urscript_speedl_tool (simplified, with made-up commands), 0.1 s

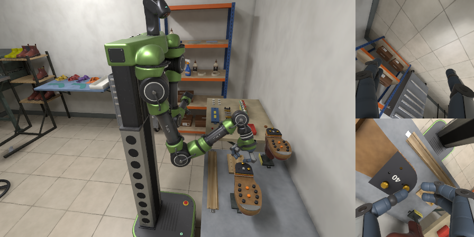R 302 671 760, -11 99 12, -67 -16 72, 23, tips 0 -21 129, 12 19 131, -12 19 131. L 21 818 1534, 6 88 48, -79 33 -51, 126, tips 0 75 145, 12 -74 147, -12 -74 147. Base. Camera 1703, -2 48 88, 100 3 0

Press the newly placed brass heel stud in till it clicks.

right: speedl(in_tool([-0.001, -0.004, 0.019, -0.10, 0.02, 0.01]), a=5)
right: rq_move(207)
right: set_thumb([0.000, 0.000, 0.000])
right: set_index([0.000, 0.000, 0.000])
right: set_middle([0.000, 0.000, 0.000])
left: speedl(in_tool([0.000, 0.000, 0.000, 0.00, 0.00, 0.00]), a=5)
left: rq_move(0)
left: set_thumb([0.000, 0.000, 0.000])
left: set_index([0.000, 0.000, 0.000])
left: set_middle([0.000, 0.000, 0.000])
set_base([0.000, 0.000, 0.00])
